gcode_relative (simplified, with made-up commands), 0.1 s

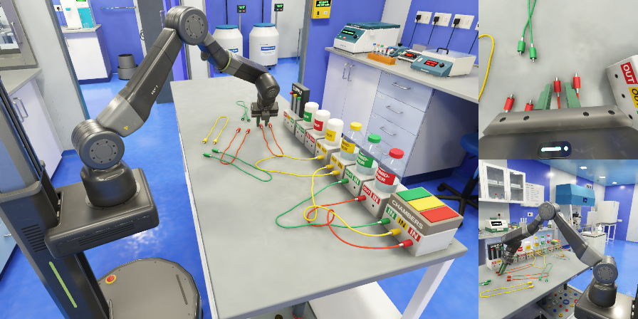R 713 171 25, 17 44 -88, 93 -37 0, 26. Base. Camera 125 -812 547, 37 77 -53, 90 -44 -2

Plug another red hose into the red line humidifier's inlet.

G91 G1 X-0.1 Y0.2 Z-1.4
